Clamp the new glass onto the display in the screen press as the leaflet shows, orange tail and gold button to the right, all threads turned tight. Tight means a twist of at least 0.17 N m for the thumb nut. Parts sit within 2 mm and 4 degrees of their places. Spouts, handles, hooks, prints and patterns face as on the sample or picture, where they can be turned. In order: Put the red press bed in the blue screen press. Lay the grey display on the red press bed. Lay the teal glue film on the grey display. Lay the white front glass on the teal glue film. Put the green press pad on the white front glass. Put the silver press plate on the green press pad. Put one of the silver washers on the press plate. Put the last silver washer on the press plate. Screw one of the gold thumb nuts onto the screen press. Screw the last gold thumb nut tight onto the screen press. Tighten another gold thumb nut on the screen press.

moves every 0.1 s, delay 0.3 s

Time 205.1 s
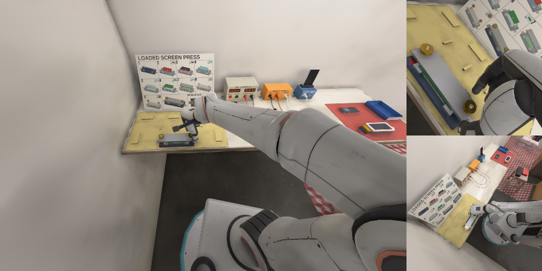C551 R479632357499600500455500589038t521526676i521607678m508562604r486557593l470555582e541528245

R501495500
R501488500
R501480498
R501473496
R501467491
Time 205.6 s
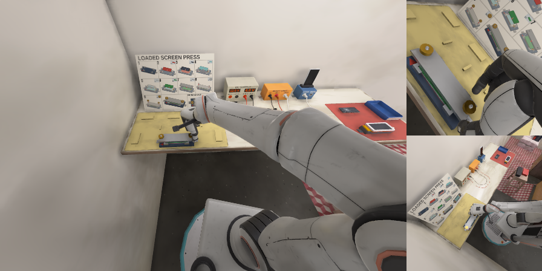C551 R479632357499600500455500589037t521526676i521607678m509562605r486557594l470555584e542528244

R501464485
R502467480
R502474479
R502482482
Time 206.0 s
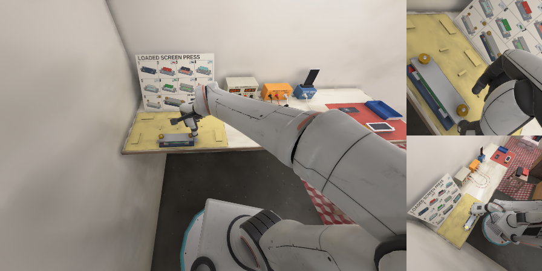C551 R479620355499600500455500589037t521526676i521607678m509562605r486557594l470555584e544528239

R501488486
R501493490
hold
hold
